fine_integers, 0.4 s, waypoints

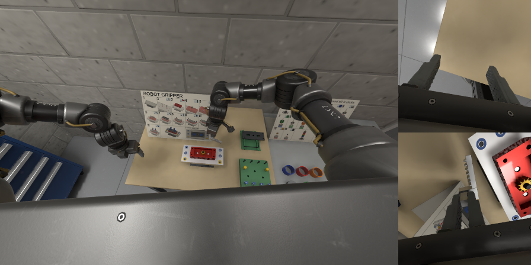R 494 -108 132, 1 0 -100, -89 46 -1, 11. L 384 309 151, 0 0 -100, 0 -100 0, 76. Base. Camera 118 -4 793, 51 -3 -86, -6 -100 0
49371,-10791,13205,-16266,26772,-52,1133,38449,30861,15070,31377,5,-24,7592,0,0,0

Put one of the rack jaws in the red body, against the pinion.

42396,-2437,15501,-19702,24440,-22,0,38497,30856,15083,31378,5,-16,7592,0,-2,-14
